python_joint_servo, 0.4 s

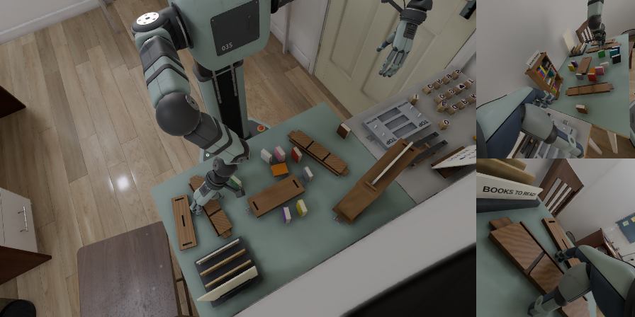R joints 100 11 27 102 65 7 83, 413 -294 13, 0 0 -100, 6 -100 0, 81, tips 12 -10 103, 20 89 104, 5 89 106, -8 34 55. L joints 130 98 71 111 79 -29 -97, 354 374 257, -18 -25 -95, -82 57 0, 81, tips 13 10 103, 18 -89 104, 3 -89 105, -11 -90 102. Torso joints 767. Base. Camera 744 -269 891, -44 14 -89, 47 88 -9
right.servo_j([1.743, 0.197, 0.466, 1.786, 1.134, 0.115, 1.456])
right.gripper.move(0.081)
right.move_thumb(0.012, -0.010, 0.103)
right.move_index(0.020, 0.089, 0.104)
right.move_middle(0.005, 0.089, 0.106)
right.move_ring(-0.008, 0.034, 0.055)
left.servo_j([2.277, 1.714, 1.234, 1.930, 1.385, -0.501, -1.686])
left.gripper.move(0.081)
left.move_thumb(0.013, 0.010, 0.103)
left.move_index(0.018, -0.089, 0.104)
left.move_middle(0.003, -0.089, 0.105)
left.move_ring(-0.011, -0.090, 0.102)
torso.move(0.767)
base.move(0.000, 0.000, 0.000)

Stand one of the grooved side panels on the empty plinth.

right.servo_j([1.743, 0.197, 0.465, 1.785, 1.133, 0.116, 1.456])
right.gripper.move(0.074)
right.move_thumb(0.012, 0.001, 0.105)
right.move_index(0.020, 0.084, 0.105)
right.move_middle(0.005, 0.084, 0.106)
right.move_ring(-0.008, 0.034, 0.056)
